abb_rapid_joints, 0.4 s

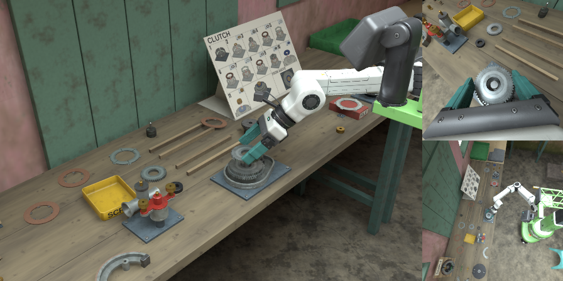R joints 59 74 -96 106 -108 45 2, 853 86 921, 49 50 -72, 72 -70 0, 83. Torso joints 406. Base. Camera 158 917 1625, 60 -60 -53, -71 -70 -2
MoveAbsJ [59.5,74.0,-95.9,105.9,-108.5,44.7,2.3], vmax, fine, tool0;
g_MoveTo 82.8;
Set_torso [405.8];
Set_base [0.0,0.0,0.0];

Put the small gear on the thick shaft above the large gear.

MoveAbsJ [59.7,73.2,-96.7,105.4,-109.2,44.0,1.7], vmax, fine, tool0;
g_MoveTo 72.9;
